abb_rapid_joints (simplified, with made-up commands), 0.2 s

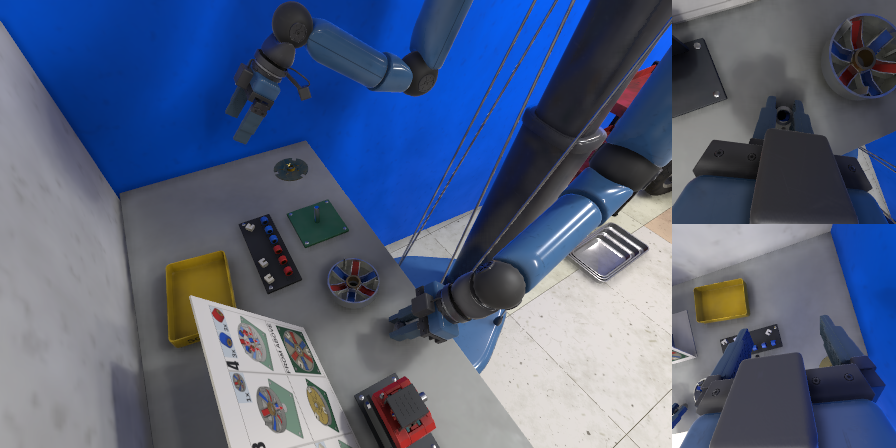R joints 5 8 114 0 -84 0, 590 -260 265, 61 -5 -79, -9 -100 0, 94. L joints 12 -16 95 29 -53 -53, 437 202 27, 53 -29 -80, -48 -88 0, 23. Torso joints 845. Base. Camera 681 405 681, -29 -58 -76, -90 43 1
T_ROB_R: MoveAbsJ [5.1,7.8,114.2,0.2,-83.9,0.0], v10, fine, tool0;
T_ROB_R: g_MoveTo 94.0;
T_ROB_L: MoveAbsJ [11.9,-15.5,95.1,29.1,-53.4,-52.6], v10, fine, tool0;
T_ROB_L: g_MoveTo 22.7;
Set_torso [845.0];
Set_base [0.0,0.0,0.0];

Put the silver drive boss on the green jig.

T_ROB_L: MoveAbsJ [12.1,-16.0,97.8,28.6,-55.7,-52.0], v60, fine, tool0;
T_ROB_L: g_MoveTo 13.3;
